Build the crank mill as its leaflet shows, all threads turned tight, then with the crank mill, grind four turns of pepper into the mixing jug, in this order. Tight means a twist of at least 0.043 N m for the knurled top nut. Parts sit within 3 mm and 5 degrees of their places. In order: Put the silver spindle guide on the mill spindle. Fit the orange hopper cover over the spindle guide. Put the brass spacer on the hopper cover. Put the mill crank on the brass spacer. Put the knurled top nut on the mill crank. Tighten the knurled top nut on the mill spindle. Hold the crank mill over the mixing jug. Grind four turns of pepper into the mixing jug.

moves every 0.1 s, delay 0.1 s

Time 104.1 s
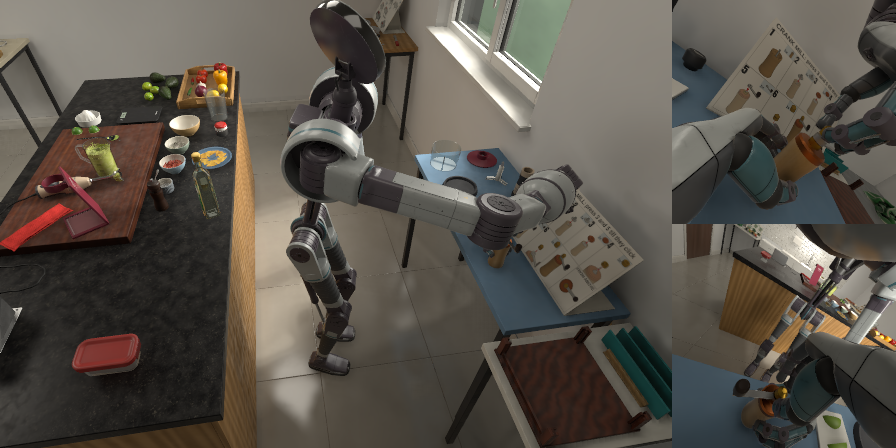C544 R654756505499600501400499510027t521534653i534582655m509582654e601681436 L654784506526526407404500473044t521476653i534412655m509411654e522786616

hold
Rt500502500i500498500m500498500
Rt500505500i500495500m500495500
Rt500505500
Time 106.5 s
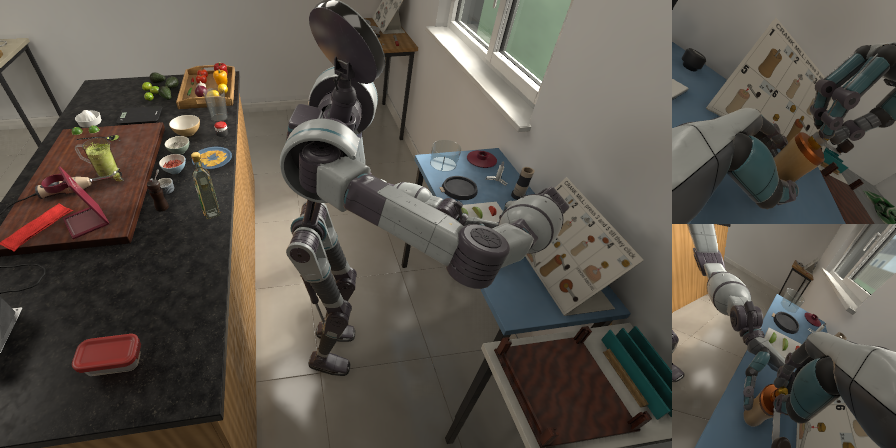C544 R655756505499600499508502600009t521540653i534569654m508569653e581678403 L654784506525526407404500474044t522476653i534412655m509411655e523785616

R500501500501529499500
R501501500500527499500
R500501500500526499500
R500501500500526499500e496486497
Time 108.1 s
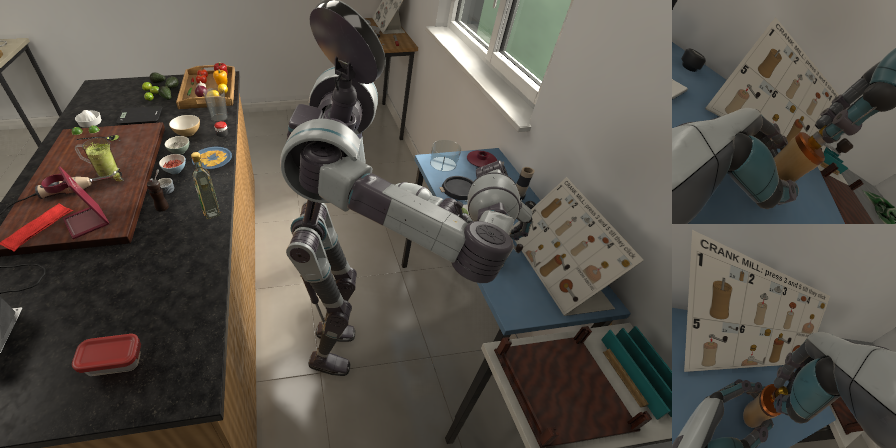C544 R655756504500600503582501443009t521540653i534569654m508570653e587683411 L655784506526526407404500473044t522476653i534412655m509411655e523786616

R500499500497557501500e534474555
R500499500497556501500e530460554
R500499500497541501500e519468540
R500499500497519501500
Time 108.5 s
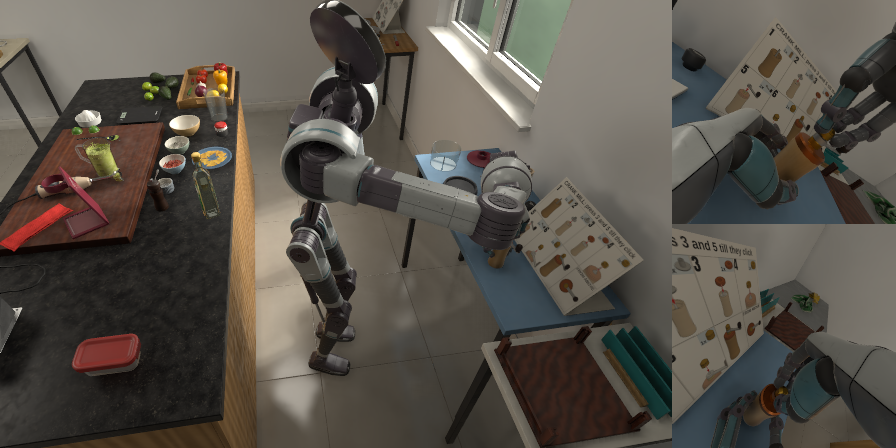C544 R655757504501600502516502401009t521540653i534570654m508570654e599676431 L654784506526526407404500473044t522476653i534412655m509411655e522786616

hold
R499499498t502515496
Rt502509498i498494499m500496499
R500499500500498500500t501504499i499497499m500498499e500494500
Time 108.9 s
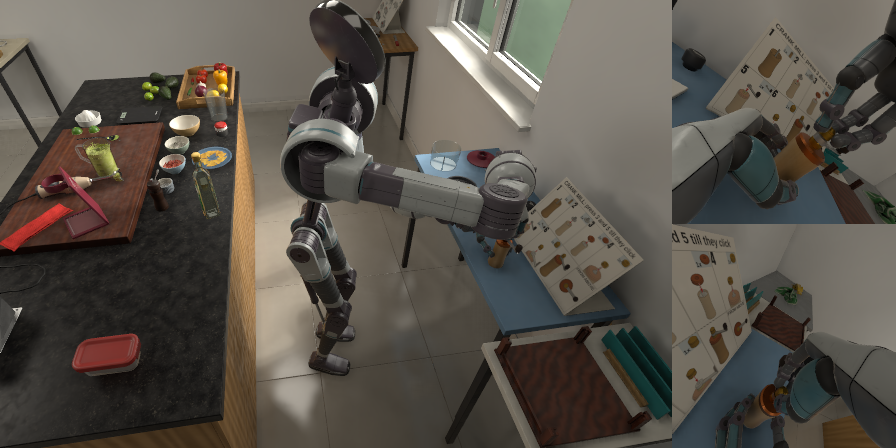C544 R654757504500600500507500400009t521540653i534570654m508570654e601673436 L654784506526526407404500473044t522476653i534412655m509411655e522786616

R500500501500497500500t500501500i500500499m500500499e501489500
R500500500500496500500t500500499m500501500e501486501
R500499499500495500500i500501500m500501500e500486500
R501499499500480500500t500500499i500501500m500502500e495482492
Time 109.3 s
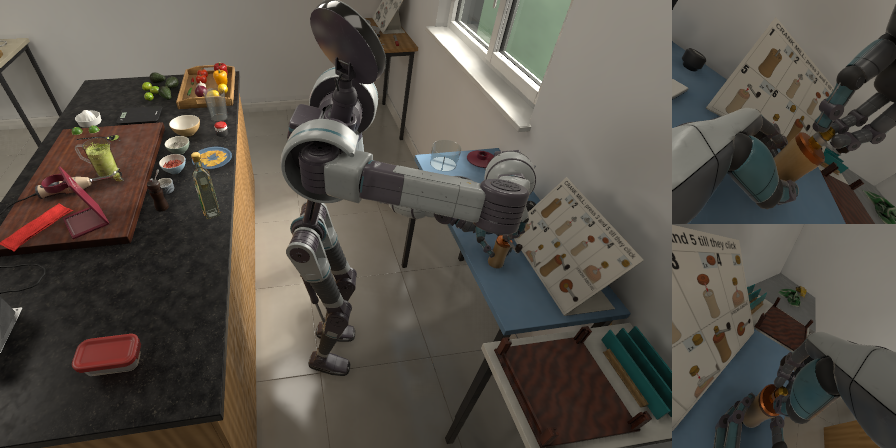C544 R654757504500600500512500401012t521538653i534571654m509571654e602669436 L654784506526526407404500473044t522476653i534412655m509411655e522786616

R501500500501460500500t500499500i500502500m500503500
R500500500501448500500t500495500i500507500m500508500
R499500499501445500500t500493500i500510500m500511500
R499500500501444500500t500494500m500508500
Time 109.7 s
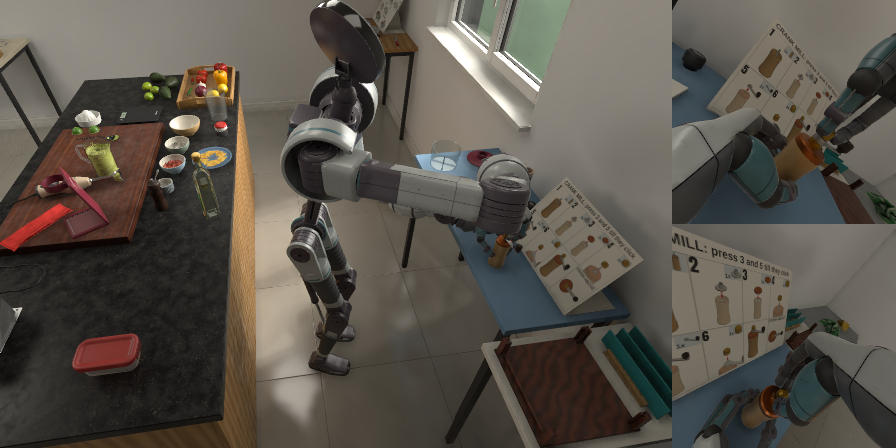C544 R655757504500600500564500423021t521535653i534575654m509576654e598662429 L654784506526526407404500474044t522476653i534412655m509411655e522785616

R500500500501444500500t500499500e471489453
R500500501502444500500t500502500e469489455
R499500501502444501500t500503500
R499499500502449500500e474489469
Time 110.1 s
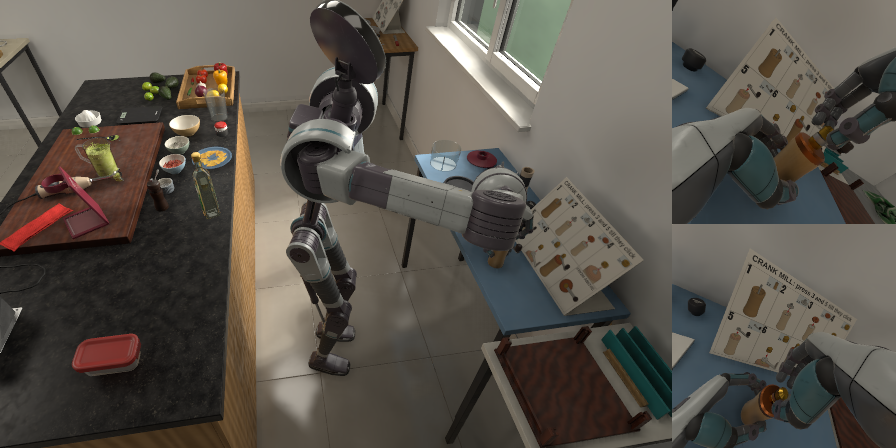C544 R655757505499600498600500494029t521532653i534582654m509582654e587657411 L654784506526526407404500474044t522476653i534412655m509411655e522786616

R499500500503456500500
R500500500503461501500e489480493
R500500500502468501500
R501498500502476500500e500476507
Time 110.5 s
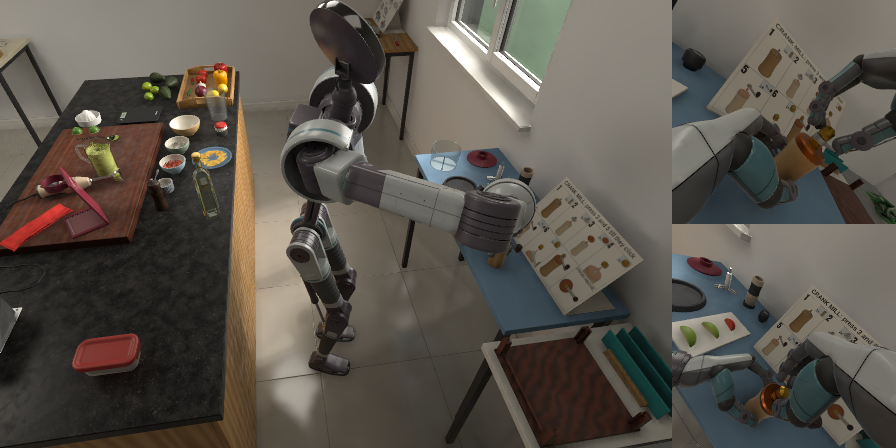C544 R654757505500600499584501554028t521534653i534582654m509582654e580651404 L654784506526526407404500473044t522476653i534412655m509411655e522786616

R500501500502481501500
R501500500501482501500e502491505
R501498500501482500500e499511495
R500500501501482500500e496531485
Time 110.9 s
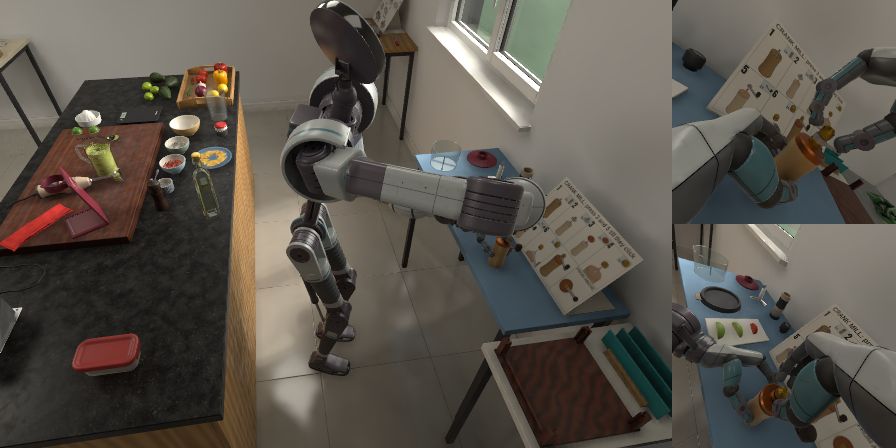C544 R655756505500600499565500576028t521534653i534582654m509582654e581643407 L654784506526526407404500473044t522476653i534412655m509411655e522786616

R499502500501480501500e494549480
R499500500500476501500e494560482
R500500500500473501500e496561488
R500501500501473500500
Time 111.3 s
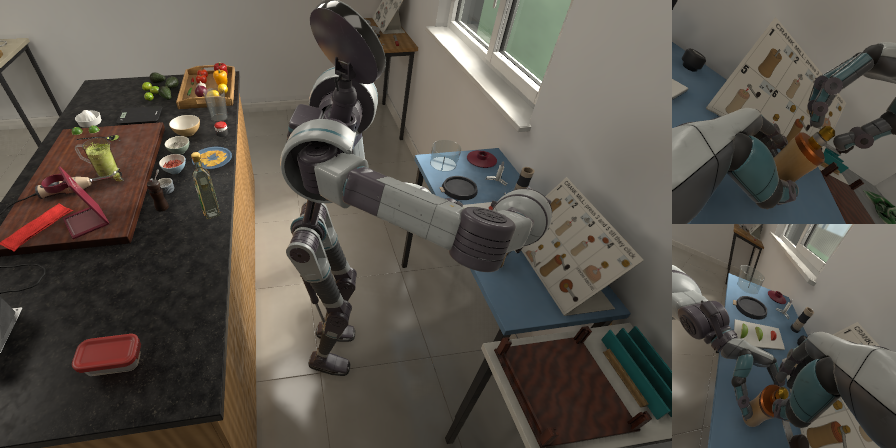C544 R654756505500600499539501592028t521534653i534582654m509582654e579660400 L654784506526526407404500473044t522476653i534412655m509411655e522786616

R500501501501469500500
R500500501500462501500
R499501501500456501500e522522529
R500501500500451501500
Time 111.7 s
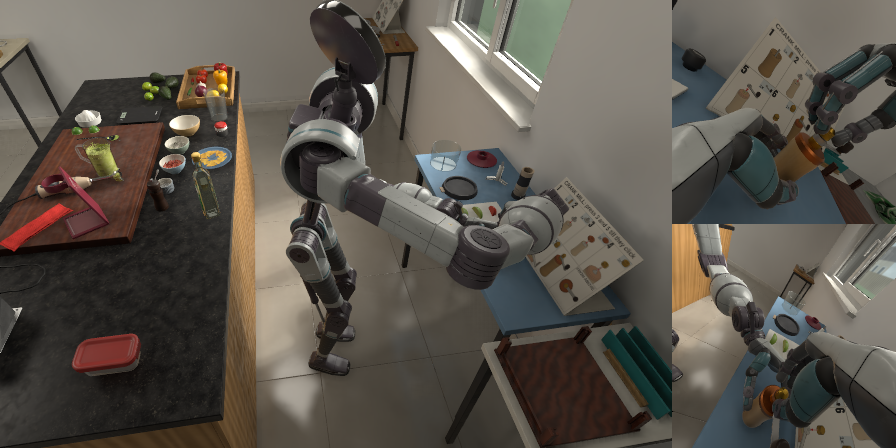C544 R654756505500600500490500599028t521534653i534582654m509582654e581678402 L654784506526526407404500473044t522476653i534412655m509411655e522786616

R500499500499447501500e532508546
R500501501499445501500e534502552
R500500501498444501500e532494554
R500500500498444501500e529488553
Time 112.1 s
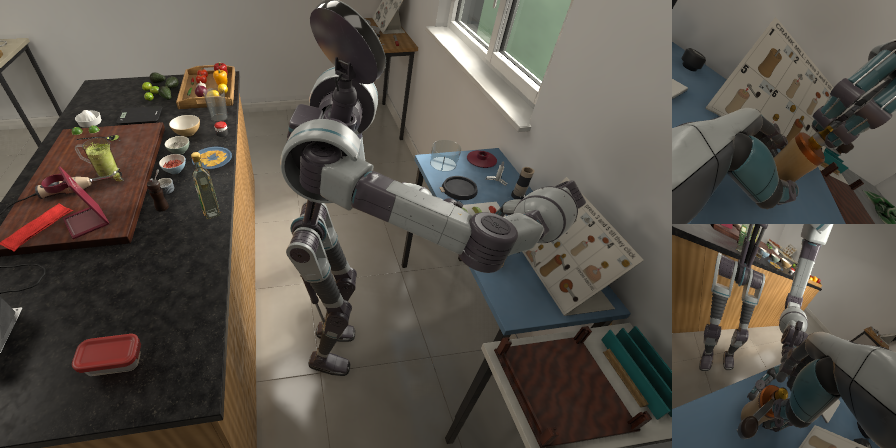C544 R654756505501600502424499565028t521534653i534582654m509582654e592682418 L654784506526526407404500473044t522476653i534412655m509411655e522786616

R500500500498448500500
R501499500497467500500e514491530
R501499499497487500500
hold
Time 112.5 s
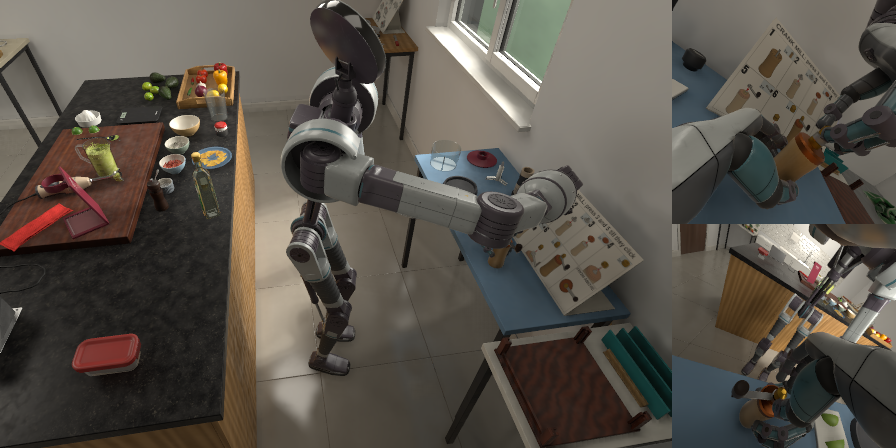C544 R654756505500600502401500511028t521534653i534582654m509582654e601679435 L654784506526526407404500473044t522476653i534412655m509411655e522786616

hold
hold
hold
Rt500502500i499498500m501497500
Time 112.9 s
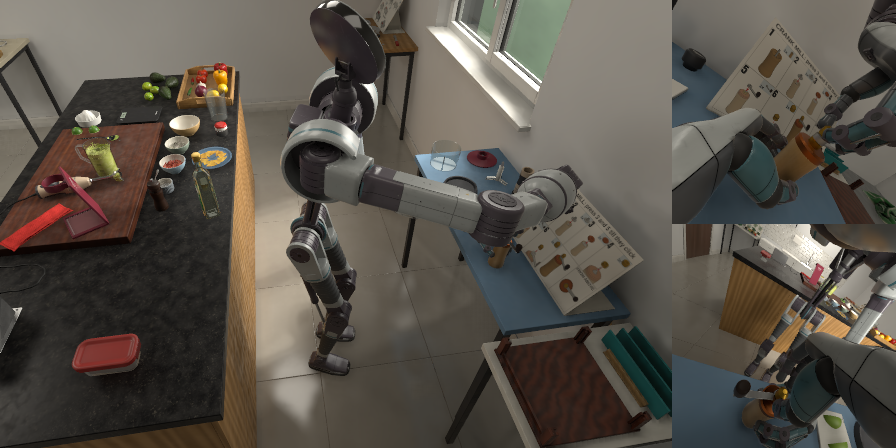C544 R654756504500600501401500510028t521534653i534582654m509582654e601678436 L654784506526526407404500473044t522476653i534412655m509411655e522786616

Rt500504500i499497500m501496500
R500500500m500496500
Rt500503500i500497500m500496500
Rt500503500i500497500m500496500
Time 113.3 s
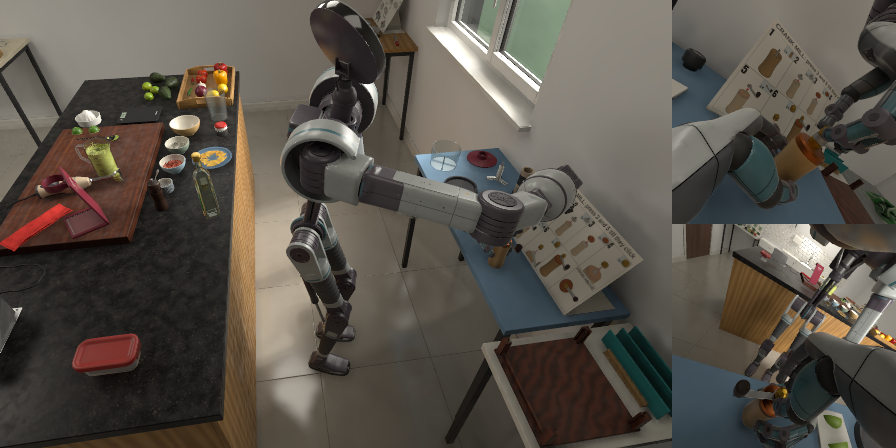C544 R654756505500600500401500510021t521537653i533579654m509578654e601678436 L654784506526526407404500473044t522476653i534412655m509411655e522786616

Rt500498500m500496500
Rt500498500i500497500m500496500
Ri500497500m500496500
Rm500495500
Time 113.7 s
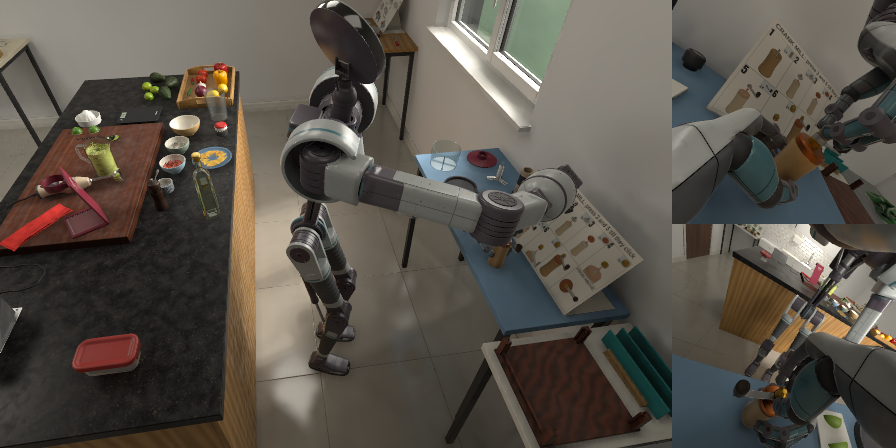C544 R654756505500600500401500510018t521536653i533575654m509573654e601678436 L654784506526526407404500473044t522476653i534412655m509411655e522786616

Ri500497500m500495500
Ri500497500m500498500
Ri500497500m500501500
Ri500497500
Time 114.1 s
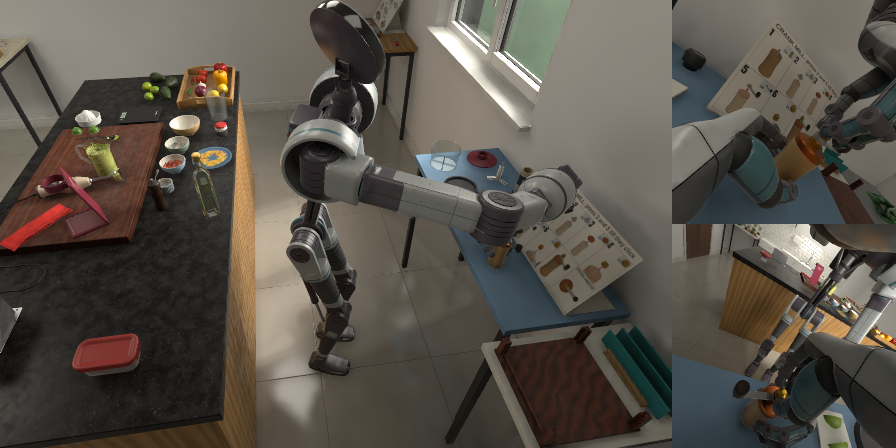C544 R654756505500600500401500510015t521535653i533572654m509570655e601678436 L654784506526526407404500473044t522476653i534412655m509411655e522786616

Ri500497500
Ri500496500
Rt500506499i500499499m500497499
Rt501510498i499498499m499495498
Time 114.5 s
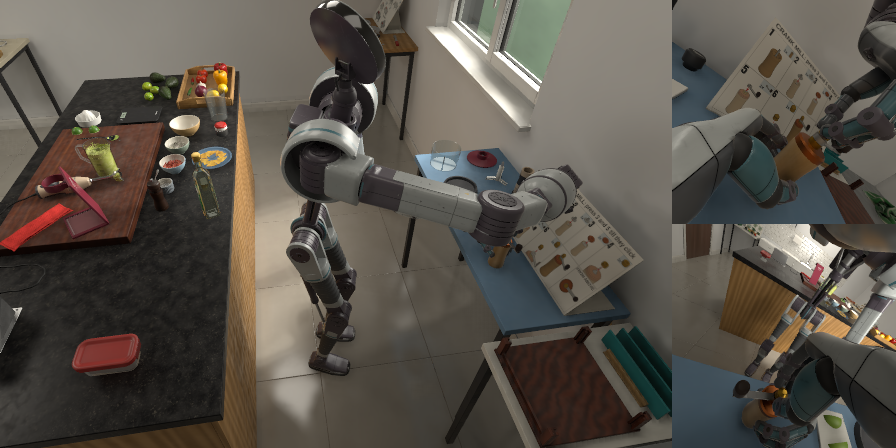C544 R654756505500600500401500510014t521536653i534569655m509571655e601678436 L654784506526526407404500473044t522476653i534412655m509411655e522786616

Rt501508499i499499499m499496499
R500500500500512500500t501508498i499497499m499496498
R500500501499534500500t501508498i499496498m500495498e489504475
R499501500499550500500t501510497i499495498e481504460
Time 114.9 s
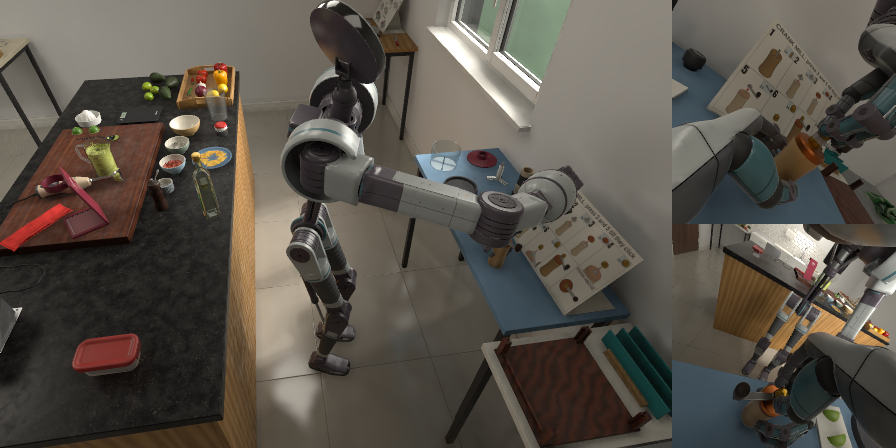C544 R654756505500600500403500522011t522539653i533570654m508570654e601679435 L654784506526526407404500473044t522476653i534412655m509411655e522786616

R499501499500556499500t501511497i499494498m500495498e474502451
R500500499501557499500t501513496m500494497e469500447
R500500500502557499500t501514496i499493498e467496448
R500501501502555499500
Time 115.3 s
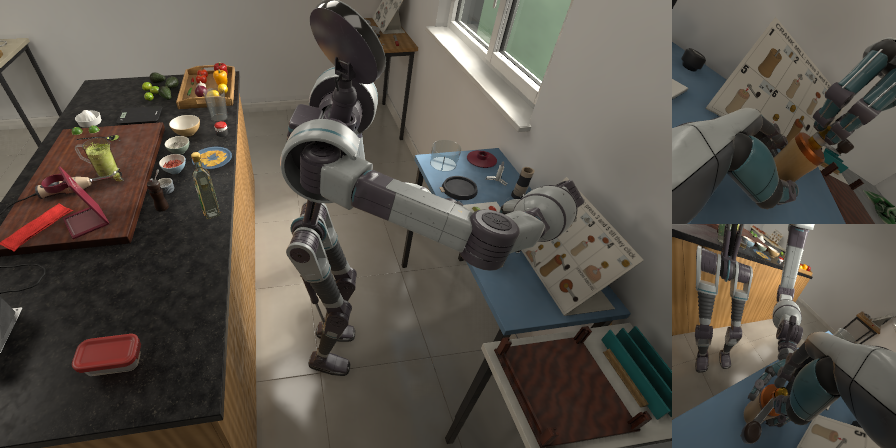C544 R654757505500600498448502586010t522539653i533570654m509569654e592679417 L654784506526526407404500474044t522476653i534412655m509411655e522786616

R500500500502550499500e471484462
R500501500502545499500
R500501500501537499500
R499501500501529499500e490473489
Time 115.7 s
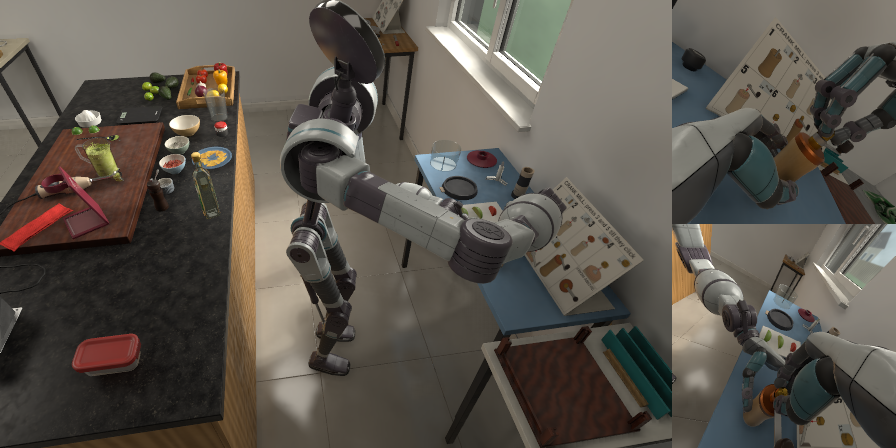C544 R655756505499600499516501599010t521539653i534569654m509569654e581672402 L654784506526526407404500474044t522476653i534412655m509411655e523785616

R500501500501525499500
R500501500500525499500 Li497518495m500518494
R500501499500525499500
R500500500500523499500e499477503
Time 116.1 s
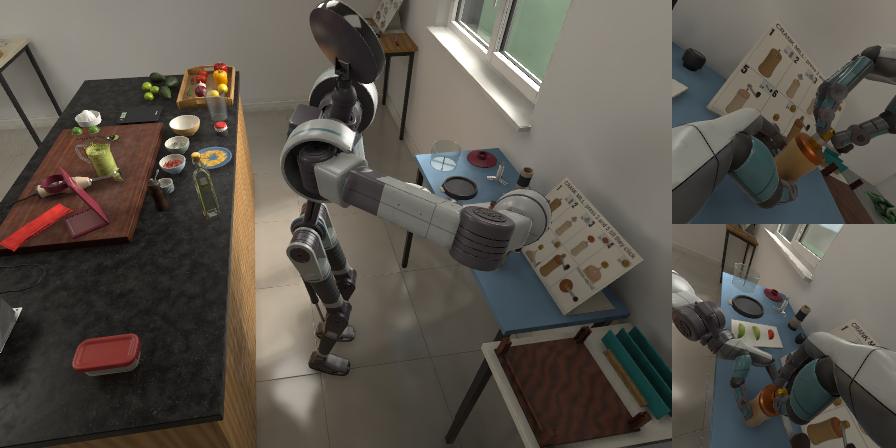C544 R655756505499600500551501586010t521539653i534569654m509569654e579660400 L654784506526526407404500474044t522476653i534412655m509411655e522785616

R499501500500522500500e497498497
R500501500500522500500e496516492
R500501499499522499500e495528490
R500501500499525499500e495539490
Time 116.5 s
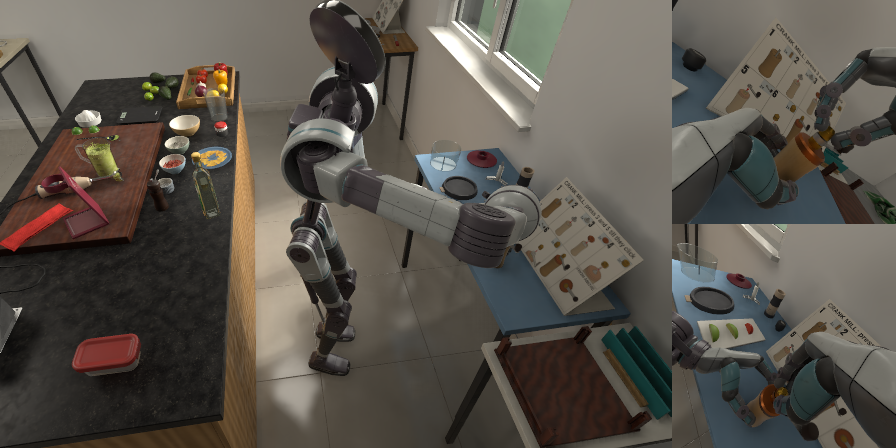C544 R655756505499600501576500565010t521539653i534569654m509569654e578657399 L654784506526526407404500474044t522476653i533412655m510411655e522786616

R500501500499533499500e497545495
R501501500499540499500
R501500500499546499500
R501500501499550499500e524515527
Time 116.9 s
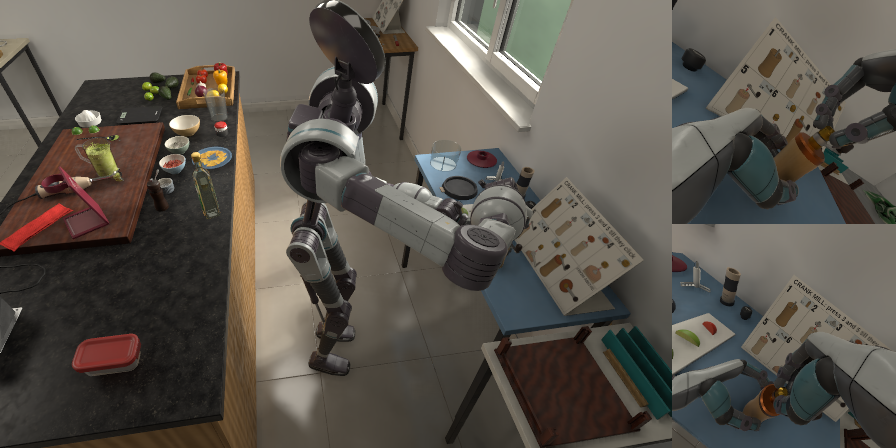C544 R655756504499600501598501521010t521539653i534569654m509569654e577673397 L654784506526526407404500474044t522476653i533412655m510411654e522785616

R501500500498553499500
R500500500497554500500e533511543
R499500500497555500500e534505549
R499500500497556500500e532502551
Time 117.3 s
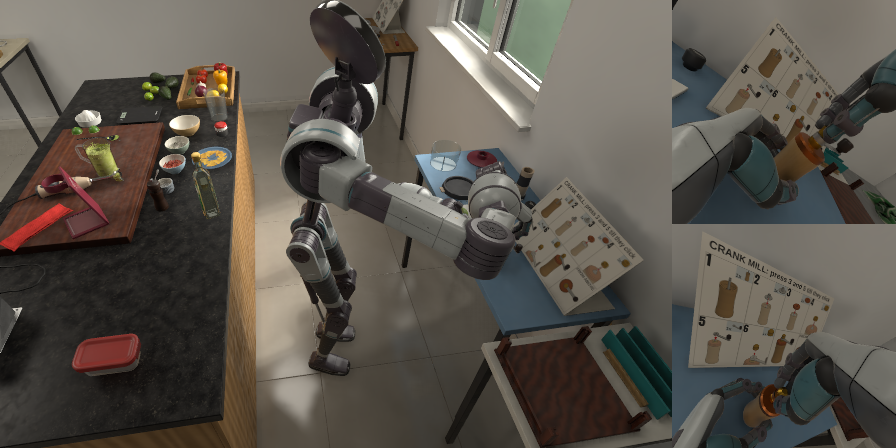C544 R655757504500600502585501447010t521539653i534569654m509569654e587679410 L654784506526526407404500473044t522476653i533412655m510411654e522786616

R499500500497556501500e531487553
R499500500498556501500e529468555
R500499500497546501500e522464546
R500498500498525501500
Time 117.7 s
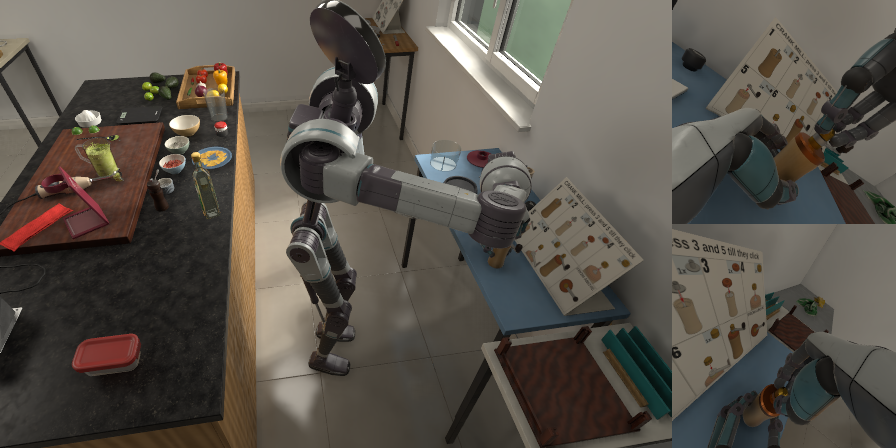C544 R655757504501600502521502402010t521539653i534569654m509569654e599674430 L654784506526526407404500473044t522476653i533412655m510411654e522786616

R500499500498508501500
R499499498499501501500t501512497i499495498m499495498
R499499499t501509498i499497499m499496499
hold
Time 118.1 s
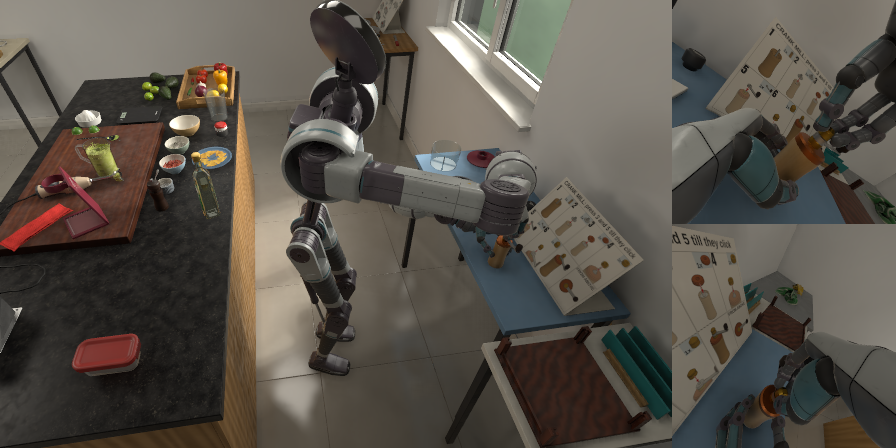C544 R654757504500600500508500400010t521539653i534569654m509570654e602669437 L654784506526526407404500474044t522476653i533412655m510411654e522786616

hold
R500499501
hold
hold
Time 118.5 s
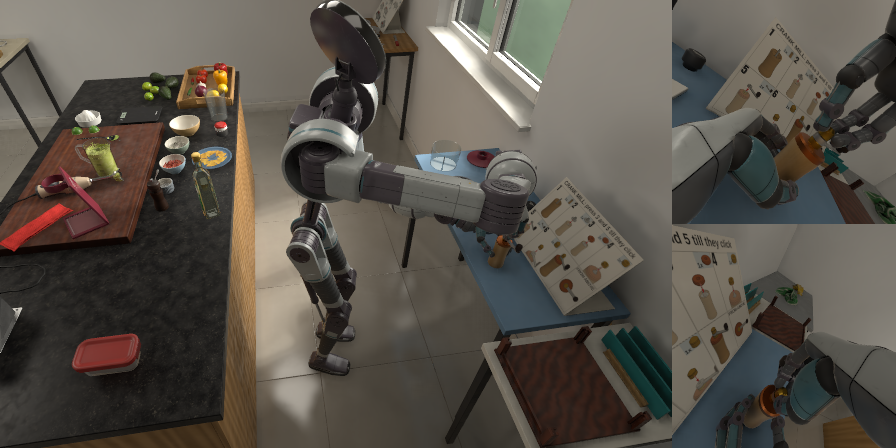C544 R655757504500600500508500400010t521539653i533570654m509570655e602669437 L654784506526526407404500473044t522476653i533412655m510411654e522786616

R500499500500498500500t501507498m500496498e500491502
R500499500500496500500t500503499i500499499m500499499e500486502
R500499500500496500500t500499500i500501500m500501500e500484502
R499501500500493500500e499486500
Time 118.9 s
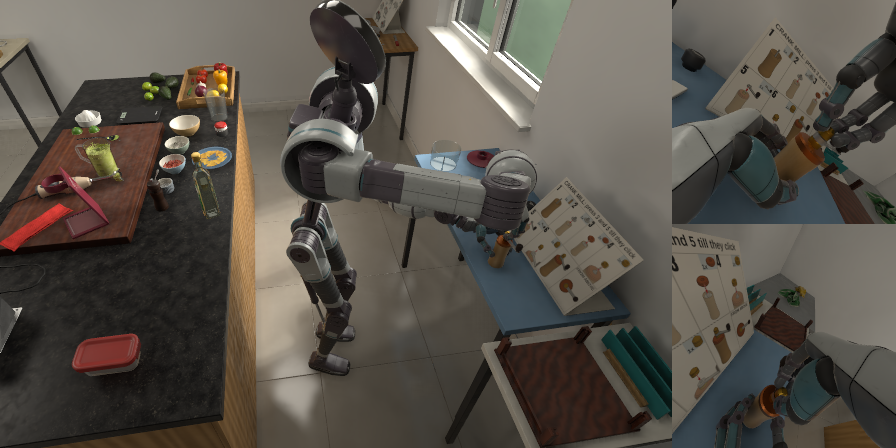C544 R655756504500600500512500401011t521538653i534570654m509570654e602666437 L655784506526526407404500473044t522476653i533412655m510411654e523786616

R500500500500476500500t500499500i500501500m500501500
R501500500501458500500i500501500m500502500
R500500500501450501500t500498500i500503500m500503500
R499500499501448500500t500494500i500508500m500509500
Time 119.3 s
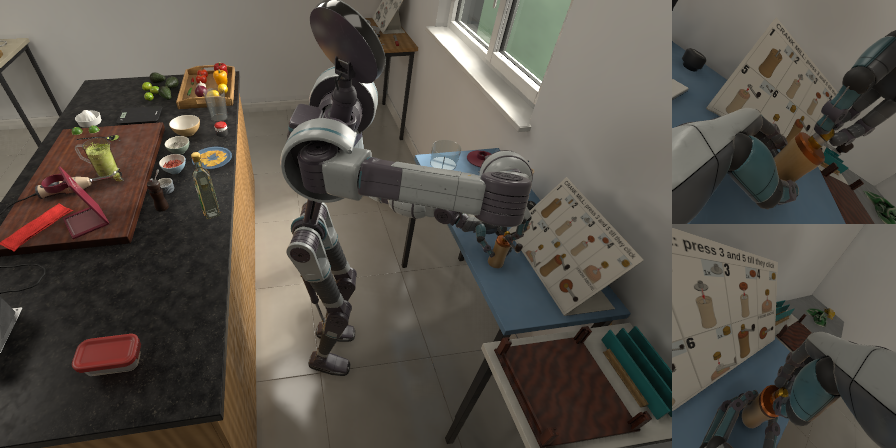C544 R655757505500600500551500414015t521536653i534572654m509572655e599660433 L654784506526526407404500474044t522476653i533412655m510411654e522785616

R500500500501447500500t500492500i500509500m500510500e476488457
R500501500502447500500t500496500e473488456
R500499501502448500500t500501500m500503500
R499499500502448500500e471492461
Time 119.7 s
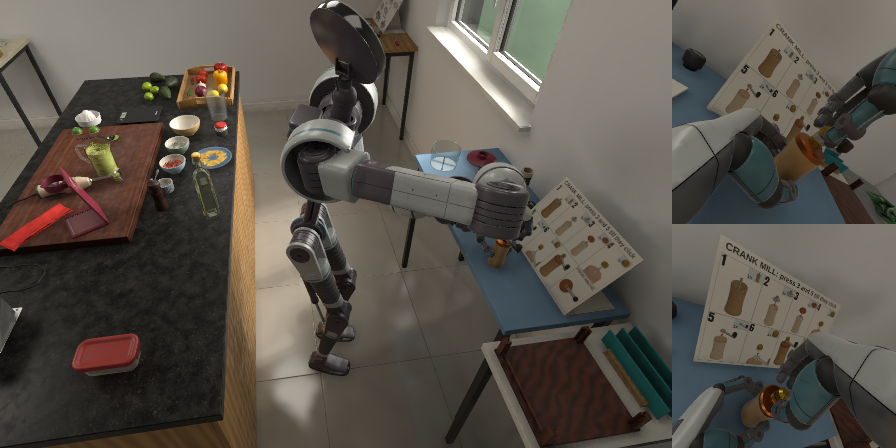C544 R655757505499600499596500473031t521530653i534581654m509582655e591655417 L654784506526526407404500474044t522476653i533412655m510411654e522786616

R499500500502451500500t500503500i500501500
R499499500503454500500t500502500e481485481
R500500500503463501500
R501499500502474500500
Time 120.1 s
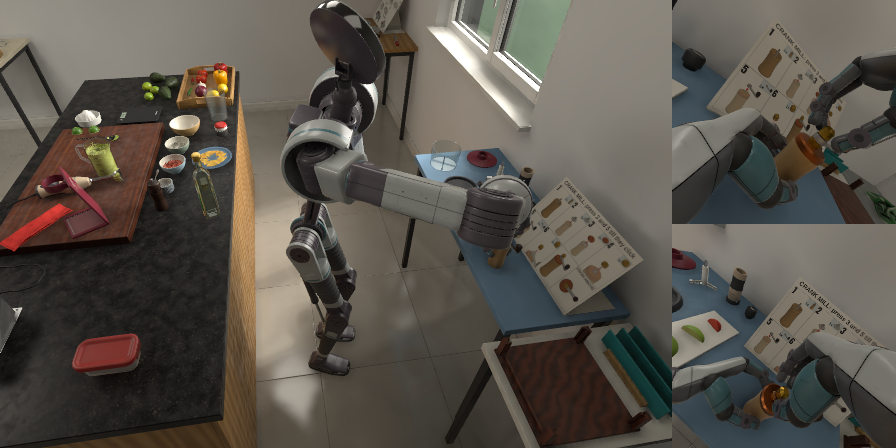C544 R654757505500600499591500540028t521533653i534582654m509582655e582650406 L654784506526526407404500474044t522476653i533412655m510411654e522786616

R500500501502481501500
R500500500501484501500
R500499500501485501500e503477514
R500500500501485500500
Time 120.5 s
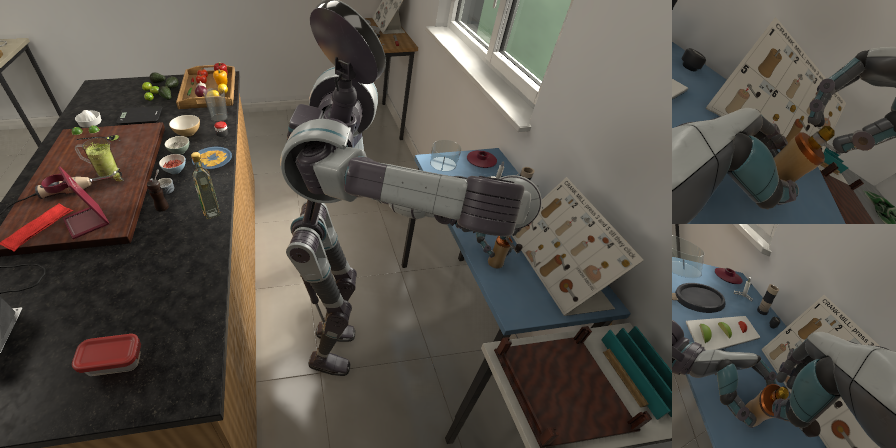C544 R654757505500600499577500564028t521534653i534582654m509582655e581643407 L654784506526526407404500473044t522476653i533412655m510411654e522786616

R501499500501484500500e502493506
R500502500500484501500e499518490
R500501500500483501500e495539478
R500500499500483500500e493549475
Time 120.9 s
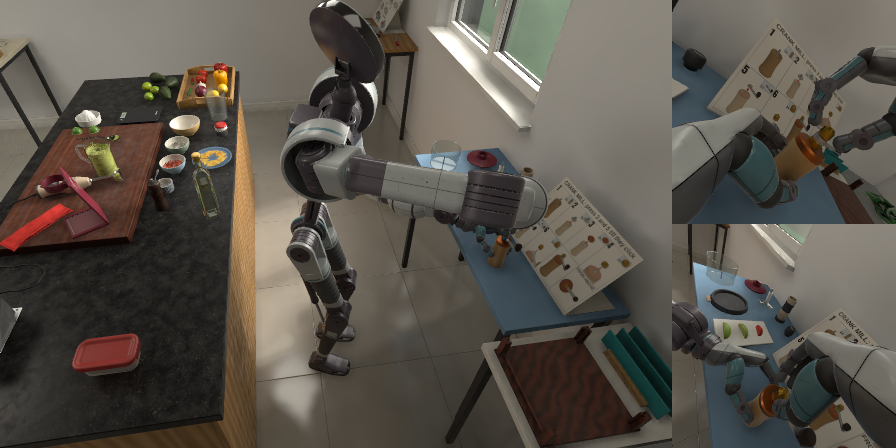C544 R655757506500600499560500580028t521534653i534582654m509582655e581641409 L654784506526526407404500473044t522476653i533412655m510411654e522786616

R500499500501483500500 Lt502464490i498517496
R499500501501482500500
R499499501501481500500
R499501500500475501500
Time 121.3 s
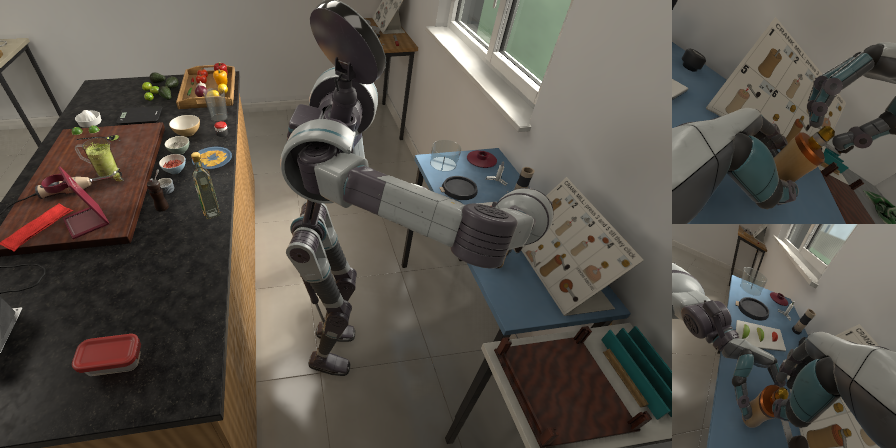C544 R654756505501600500537500593028t521534653i534582654m509582655e579658401 L654784506526526407404500473044t522476653i533412655m510411654e522786616

R500501500500469501500
R500501501500463501500e514531516
R500500500500457501500
R500500501500451501500e527518536
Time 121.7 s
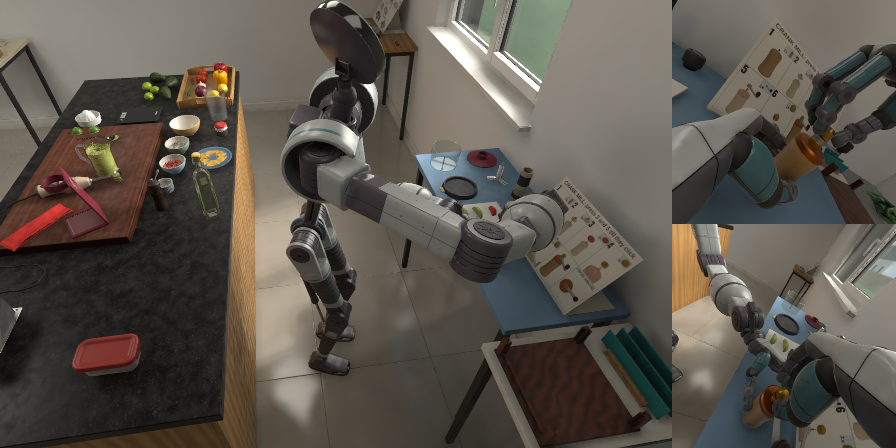C544 R654756505501600500491500600028t521534653i534582654m509582655e582673403 L654784506526526407404500473044t522476653i533412655m510411654e522786616

R500501501500448501500
R501500501499447501500e531504549
R500500500498448501500
R500499501498448500500e527489551
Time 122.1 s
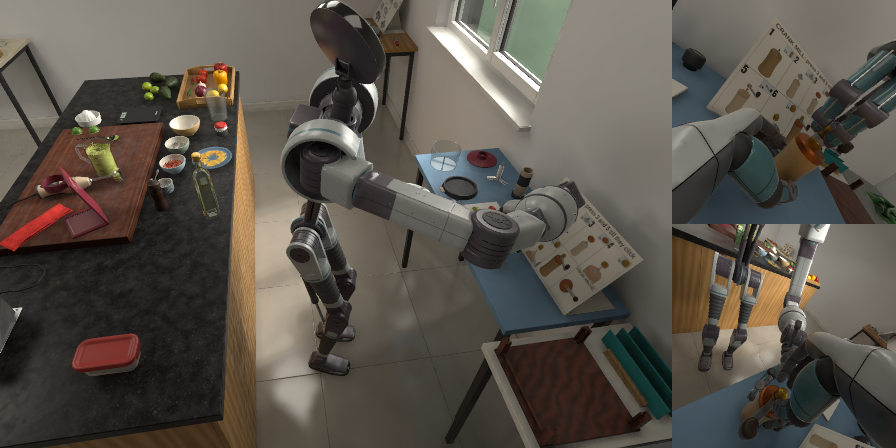C544 R654757505501600502425499567028t521534653i534582654m509582655e592679418 L654784506526526407404500473044t522476653i533412655m510411654e522786616

R500501500498447500500e524486549
R501499500498452500500
R500500500497471501500
R501500499497490500500
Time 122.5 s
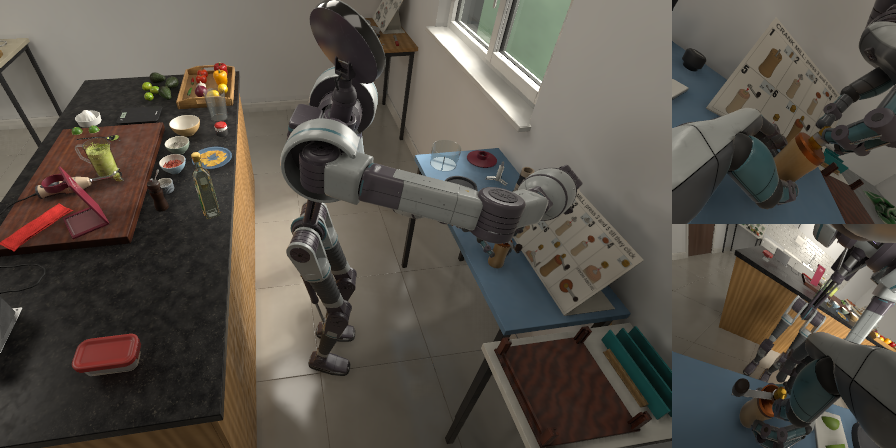C544 R654757505500600503400499503028t521534653i534582654m509582655e601676436 L654784506526526407404500473044t522476653i533412655m510411654e522786616

R501500498
hold
hold
hold
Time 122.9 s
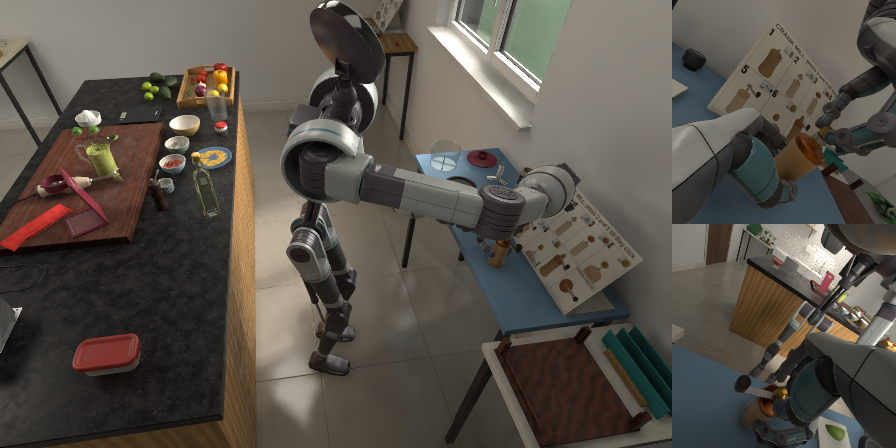C544 R654757505500600501400500500028t521534653i534582654m509582655e602676439 L654784506526526407404500473044t522476653i533412655m510411654e522786616

hold
R500501499
hold
hold
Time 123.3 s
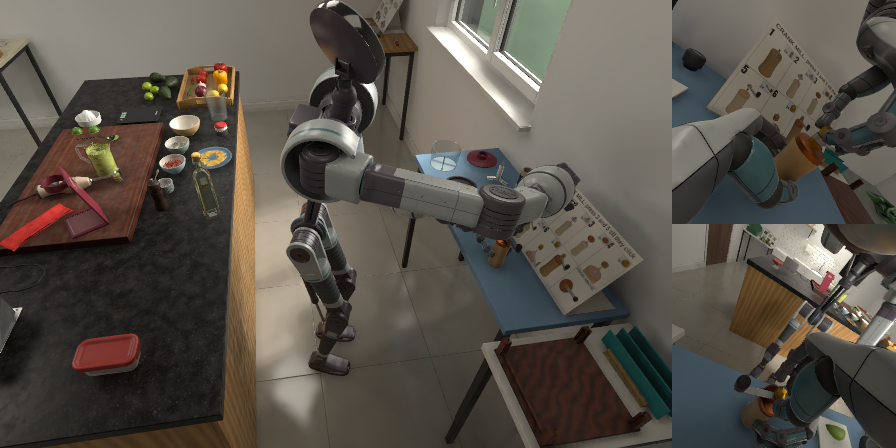C544 R654757505500600500400500500028t521534653i534582654m509582655e602676439 L654784506526526407404500473044t522476653i533412655m510411654e522786616

hold
Rt500501500i500499500m500498500
Rt500504500i500496500m500495500
hold
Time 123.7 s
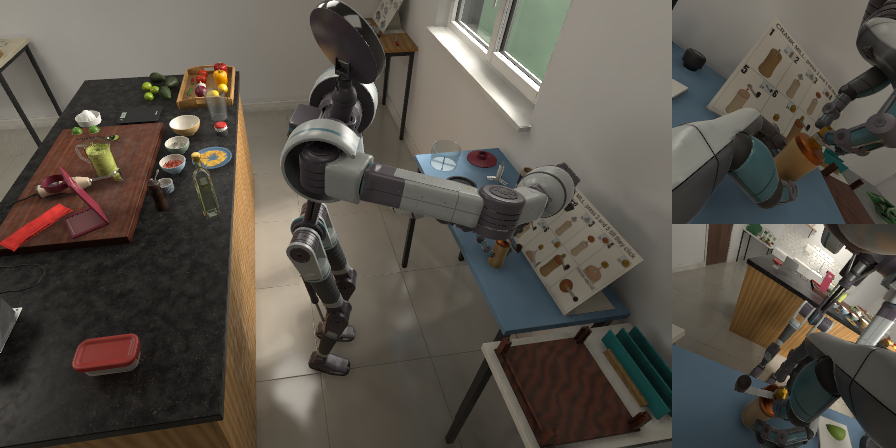C544 R654757505500600500400500500026t521534653i533581654m509581655e602676439 L654784506526526407404500473044t522476653i533412655m510411654e522786616

Rt500504500i500496500m500495500
Rt500504500i500496500m500495500
Rt500499500i500496500m500495500
Ri500496500m500495500
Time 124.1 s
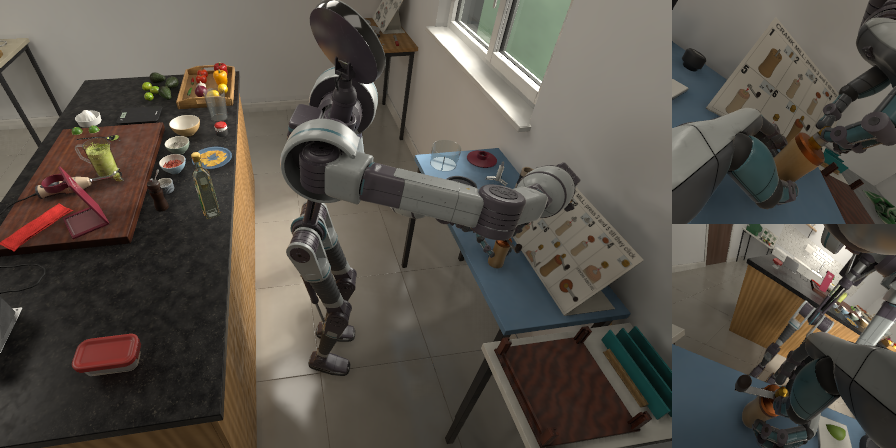C544 R654757505500600500400500500017t521538653i534576654m509574655e602676439 L654784506526526407404500473044t522476653i533412655m510411654e522786616

Ri500496500m500495500
Ri500496500m500495500
Ri500496500m500499499
Ri500496500m500500499
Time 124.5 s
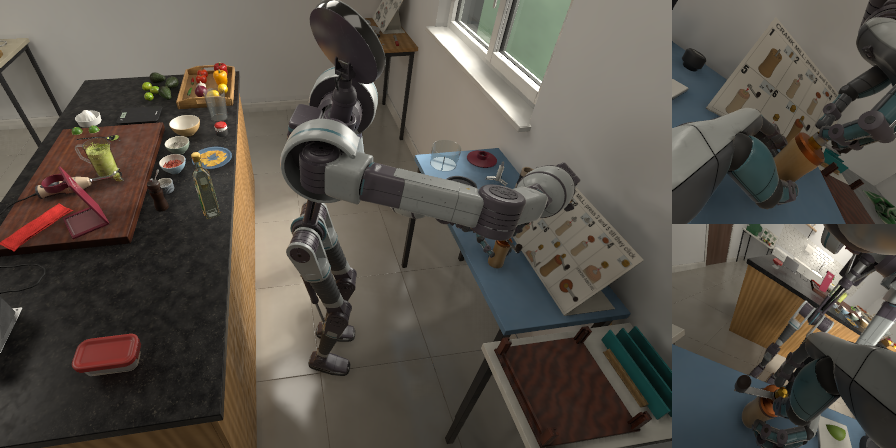C544 R654757505500600500400500500014t521536653i534571654m509570655e602676439 L654784506526526407404500473044t522476653i533412655m510411654e522786616

Ri500495500
Rt500505499i500499499m500497499
Rt501511498i499497498m500494498
Rt501515496i498495497m500492497
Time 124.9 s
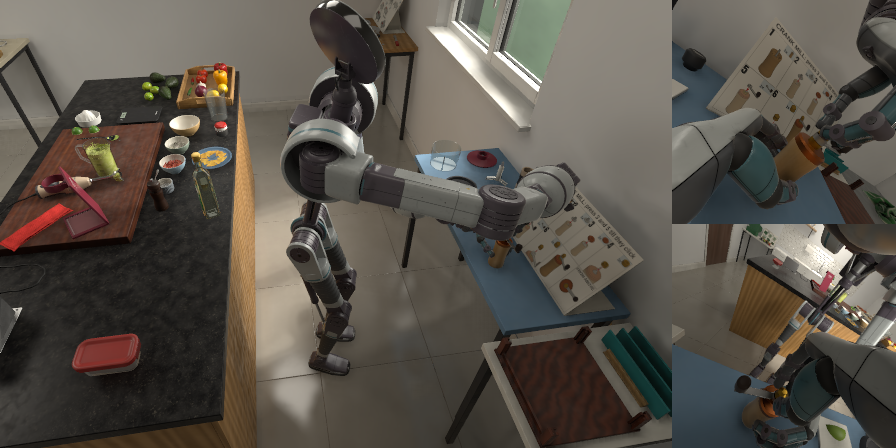C544 R654757505500600500400500500012t521537653i534569655m509570654e602676439 L654784506526526407404500473044t522476653i533412655m510411654e522786616

Rt501511497i499495498m500494497
R500499500500504500500e500497498
R500499501500523500500m499494498e494499486
R500500501500542499500
